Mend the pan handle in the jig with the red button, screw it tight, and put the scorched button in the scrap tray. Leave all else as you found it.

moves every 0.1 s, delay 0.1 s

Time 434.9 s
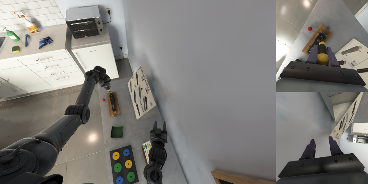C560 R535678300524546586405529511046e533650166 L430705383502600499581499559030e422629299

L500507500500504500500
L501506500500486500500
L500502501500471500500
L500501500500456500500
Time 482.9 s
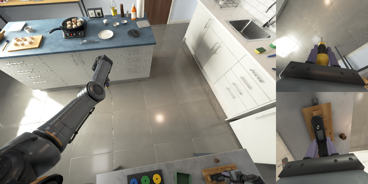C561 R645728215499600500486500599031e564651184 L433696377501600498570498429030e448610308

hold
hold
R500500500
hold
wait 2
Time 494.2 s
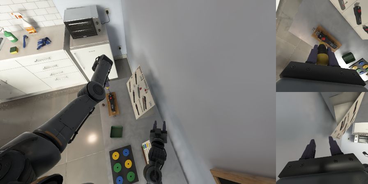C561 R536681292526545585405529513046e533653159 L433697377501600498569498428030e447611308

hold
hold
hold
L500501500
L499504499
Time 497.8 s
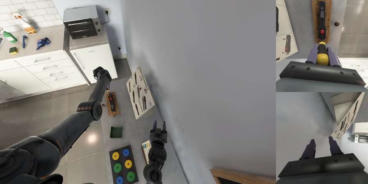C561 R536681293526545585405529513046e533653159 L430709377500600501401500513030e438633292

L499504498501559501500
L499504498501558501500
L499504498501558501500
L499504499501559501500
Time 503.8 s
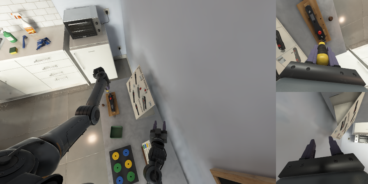C561 R536681293526546585405529513046e533653159 L430709376500600501422499563030e435636288

L499503499501559502500
L499503499501559501500
L499503500501559501500
L500503499501559501500
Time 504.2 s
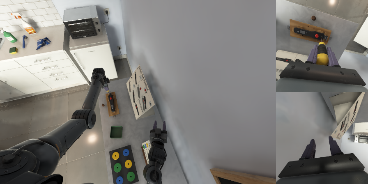C561 R536681293526545585405529513046e533653159 L429709376501600501498499600030e430638286

L500503499501559501500
L500503499501558500500e490496504
L500503499501550500500
L500503499501538501500
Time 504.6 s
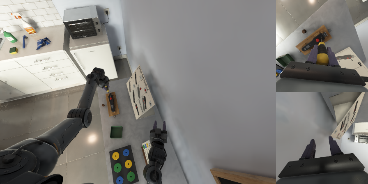C561 R536681293526545585405529513046e534653159 L429710376502600501566498575030e425636289

L500503499501522501500
hold
hold
L500499499
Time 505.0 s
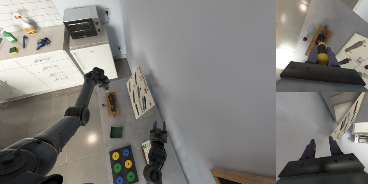C561 R536681293526545585405529513046e533653159 L429710376502600501584498555030e424635290

L500495499501499501500
L500495500500486500500
L500497501500471500500
L501499500500457500500
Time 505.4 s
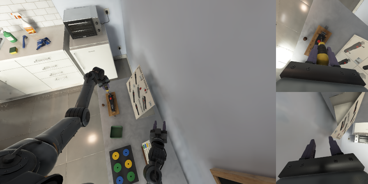C561 R536681293526545585405529513046e533653159 L429708376502600502574497567030e425636288

L501500499500447500500
L500500500500444500500
L500500500500443501500
L500500500499443501500
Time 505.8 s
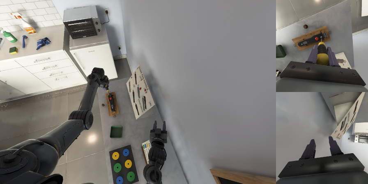C561 R536681293526545585405529513046e533653159 L429708376500600503504497600030e429639285

L500500500500443500500
L500499501500442500500e513495506
L500500500500442500500
L500499500500443500500
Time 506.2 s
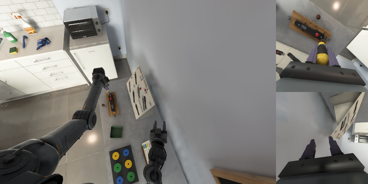C561 R536681293526545585405529513046e533653159 L430708376498600502419498558030e434637287

L500500500499443500500
L500500500499442500500
L500499501500443501500e513481519
L500499500500443501500
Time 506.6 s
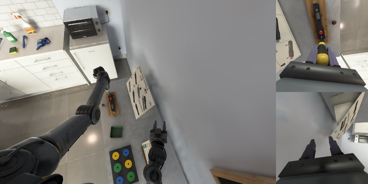C561 R536681293526545585405529513046e533653159 L429708376498600500401498485030e440630294

L500499500500443500500
L500500500500443500500
L500500500499443500500
L500499500499442500500
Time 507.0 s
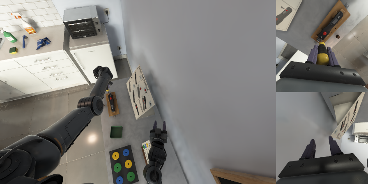C561 R536681293526545585405529513046e533653159 L429708376499600498447498415030e443621301

L500499501500443500500
L500500500500443500500
L500500500500444500500
L500499501500452500500
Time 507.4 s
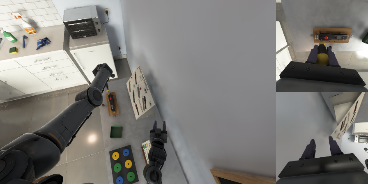C561 R536681293526545585405529513046e533653159 L429708376501600498531497405030e442615306

L500500500500463500500
L500504500500479500500
L500508500500496500500
L500505500500514501500
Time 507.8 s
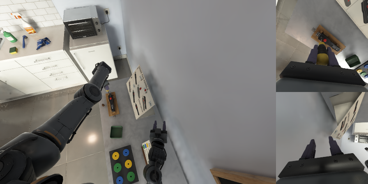C561 R536681293526545585405529513046e533653159 L430709376502600498570497428030e441613307

L500503499500530500500
L500503499500544500500
L500503499500554500500
L500503499501558500500
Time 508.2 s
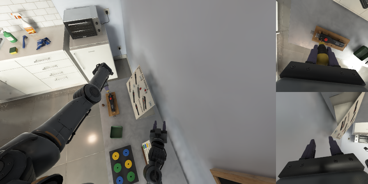C561 R536681293526545585405529513046e533653159 L430710376501600497527497404030e441615306

L499503499501559500500
L500503499500559501500e502520485
L500503499500559501500
L500503498500560501500
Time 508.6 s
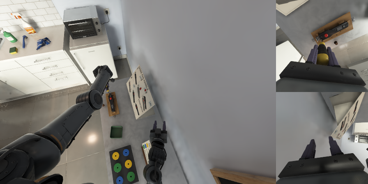C561 R536681293526545585405529513046e533653159 L429710377499600498444498417030e442623300

L500503499500560501500
L500504499500559501500
L499504498500559501500
L499504498500559501500
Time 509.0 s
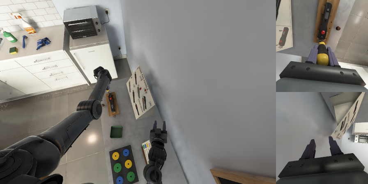C561 R536681293526545585405529513046e533653159 L430710377499600500400499502030e438632293

L499504498501559501500
L499504498501560502500
L499504498501559502500
L499504499501559502500
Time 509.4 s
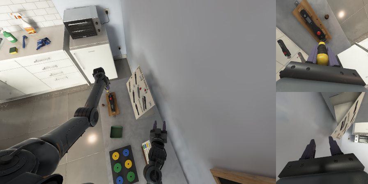C561 R536681293526545585405529513046e533653159 L430710376500600501429499571030e433637287

L499504499501559501500
L499504499501559501500
L499504499502560501500
L499504499502559500500
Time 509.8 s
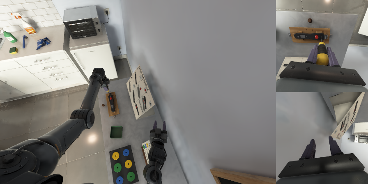C561 R536681293526545585405529513046e533653159 L430710376501600501509499600030e428637287

L500504499501558500500e490496504
L501504499501550501500
L501504498501538501500
L500504498501522500500
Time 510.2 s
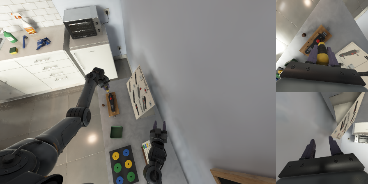C561 R536681293526545585405529513046e534653159 L429710376502600501580497561030e424635290

hold
hold
hold
L500499499
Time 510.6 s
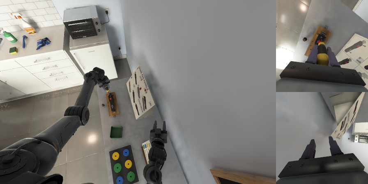C561 R536681293526545585405529513046e533653159 L429710376503600501583497555030e423634290

L500496499501499501500
L500495499500487501500
L500497500500471500500
L501499500500457500500
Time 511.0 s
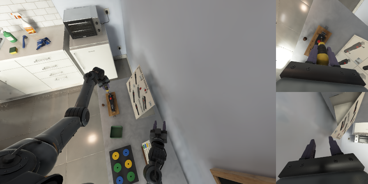C561 R536681293526545585405529513046e533653159 L429708376502600502574497567030e425636288

L500500500500448500500
L500500500500444500500
L499500500500442501500
L500500500500442501500
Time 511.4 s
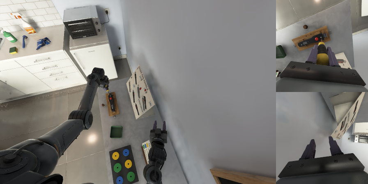C561 R536681293526545585405529513046e533653159 L429708376500600503493497600030e429638285

L500500500500443500500
L500500500500443500500
L501500500500443500500e514492510
L500499501500443500500
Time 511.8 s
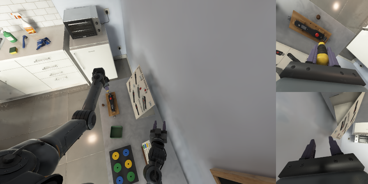C561 R536681293526545585405529513046e533653159 L429709376498600502426497567030e434637287

L500499501499443500500
L500500500499442500500
L500499500500442501500
L500499500500443501500
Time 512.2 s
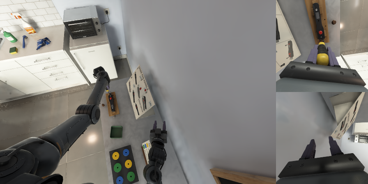C561 R536681293526545585405529513046e533653159 L429709376498600499403498475030e439631294

L500500500500443500500
L500500500500443500500
L500499500499443500500
L500499500500443500500
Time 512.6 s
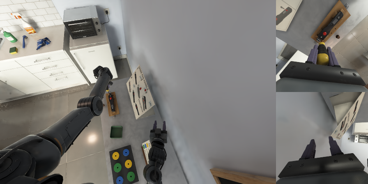C561 R536681293526545585405529513046e533653159 L429709376499600497457497410030e442622301

L500499501500443500500
L500500500500442500500
L500499501500444500500
L500500500500452500500
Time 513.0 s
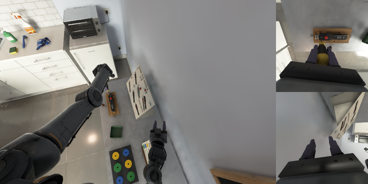C561 R536681293526545585405529513046e533653159 L429708376501600498532498405030e442616306

L500501500500463500500
L500504500500480500500
L500507500500496500500
L500506500500514500500
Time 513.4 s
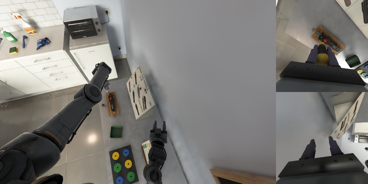C561 R536681293526545585405529513046e533653159 L430710376502600498569497428030e441614307

L500504500500530500500
L500504499501544500500
L500504499501554500500
L500504499501558500500
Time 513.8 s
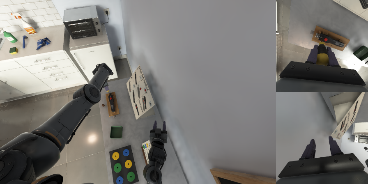C561 R536682293526545585405529513046e534653159 L429710376502600497527497404030e441616305

L500504499500559500500
L500504499500560501500e502521485
L500504498501560501500e500524482
L501504497500559500500e497523481
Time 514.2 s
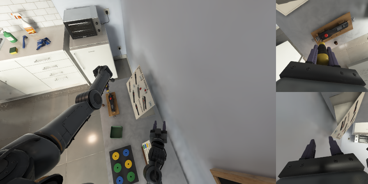C561 R536681293526545585405529513046e533654159 L429710377499600498443498418030e442624300

L500504498500559501500e493521482
L500504498500560501500
L500504498500559501500
L499504498500559502500
